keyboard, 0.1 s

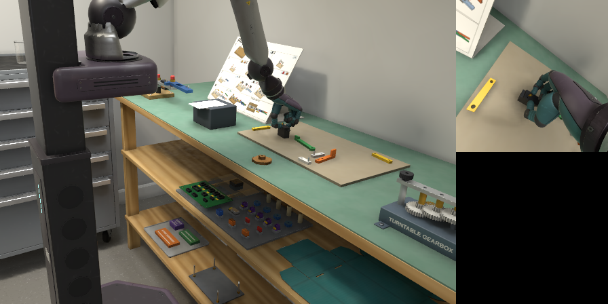R 201 418 1317, 0 100 0, 91 0 42, 7, tips 18 31 107, 18 61 109, 7 43 67, -10 40 60, -21 40 54. Base. Camera 1301, 1 36 93, 100 -4 0

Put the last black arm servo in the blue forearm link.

> r2 x7 thumb 0 0 -1 middle 0 0 -2 little 0 1 -1
